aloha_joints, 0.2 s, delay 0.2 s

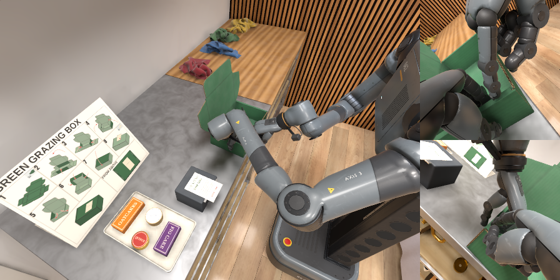R joints 12 14 -59 113 -15 -80 55, 446 52 877, 8 4 -100, 98 18 9, 0, tips 35 77 95, 30 115 119, 6 40 65, -13 37 59. L joints 40 42 -49 92 85 -63 -50, 545 78 844, 0 0 -100, -1 100 0, 11, tips 16 -31 123, 24 -58 125, 6 -59 125, -14 -61 120. Torso joints 694. Base. Camera 356 658 1555, 30 -59 -75, -89 -45 -1
[0.701, 0.732, -0.856, 1.602, 1.482, -1.105, -0.869, 0.11, 0.016, -0.031, 0.123, 0.024, -0.058, 0.125, 0.006, -0.059, 0.125, -0.014, -0.061, 0.120, 0.216, 0.252, -1.022, 1.975, -0.260, -1.403, 0.960, 0.00, 0.035, 0.077, 0.095, 0.030, 0.115, 0.119, 0.006, 0.040, 0.065, -0.013, 0.037, 0.059, 0.694, 0.000, 0.000, 0.000]

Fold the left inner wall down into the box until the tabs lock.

[0.709, 0.723, -0.856, 1.581, 1.489, -1.110, -0.878, 0.29, 0.017, -0.024, 0.123, 0.025, -0.069, 0.125, 0.006, -0.068, 0.125, -0.015, -0.069, 0.120, 0.235, 0.228, -1.000, 1.923, -0.199, -1.452, 0.940, 0.00, 0.035, 0.077, 0.095, 0.028, 0.096, 0.125, 0.006, 0.041, 0.065, -0.013, 0.038, 0.060, 0.693, 0.000, 0.000, 0.000]
